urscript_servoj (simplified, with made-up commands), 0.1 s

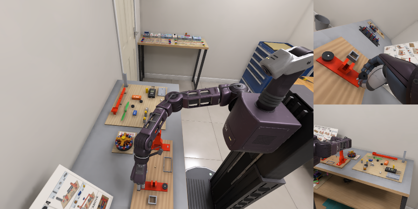R joints 79 2 -94 68 97 -47 -27, 495 181 912, 0 1 -100, 6 100 1, 19, tips 13 22 104, 20 54 105, 5 54 105, -8 36 47, -18 35 43. Torso joints 685. Base. Camera 441 433 1614, 3 -75 -66, -100 -7 4
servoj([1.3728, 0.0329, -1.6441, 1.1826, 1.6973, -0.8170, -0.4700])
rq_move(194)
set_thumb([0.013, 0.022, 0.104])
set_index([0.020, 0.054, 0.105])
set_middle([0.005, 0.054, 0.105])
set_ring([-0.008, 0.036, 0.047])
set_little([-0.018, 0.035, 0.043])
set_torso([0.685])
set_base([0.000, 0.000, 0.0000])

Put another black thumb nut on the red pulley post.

servoj([1.3640, 0.0441, -1.6509, 1.2026, 1.6797, -0.7947, -0.4614])
rq_move(240)
set_thumb([0.013, 0.033, 0.102])
set_index([0.019, 0.049, 0.104])
set_middle([0.005, 0.047, 0.103])
set_ring([-0.009, 0.035, 0.047])
set_base([0.000, 0.000, 0.0001])
